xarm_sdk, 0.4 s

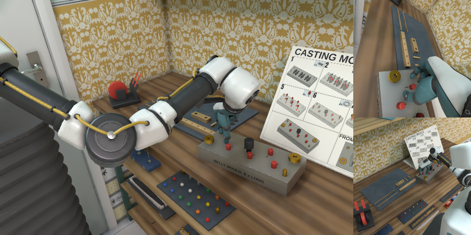R 493 -461 62, 2 2 -100, 64 76 3, 21, tips 16 20 125, 15 69 125, 7 44 74, -10 40 66, -21 39 59. Base. Camera -99 -854 522, 63 61 -48, 65 -75 -10
arm.set_servo_cartesian([493.2, -460.6, 62.3, 178.4, 0.4, 139.9])
arm.set_gripper_position(189)
arm.move_thumb(15.7, 20.3, 124.6)
arm.move_index(15.1, 69.5, 125.4)
arm.move_middle(6.5, 43.8, 74.1)
arm.move_ring(-9.6, 39.9, 66.0)
arm.move_little(-21.1, 39.4, 59.4)
base.move(0.0, 0.0, 0.0)

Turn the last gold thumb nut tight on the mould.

arm.set_servo_cartesian([491.3, -461.8, 65.0, 178.7, 0.4, 139.8])
arm.set_gripper_position(193)
arm.move_thumb(15.8, 20.5, 124.4)
arm.move_index(15.2, 73.7, 125.3)
arm.move_middle(6.5, 43.8, 74.3)
arm.move_ring(-9.7, 39.8, 65.9)
arm.move_little(-21.6, 39.5, 59.3)
base.move(-0.1, 0.1, 0.0)
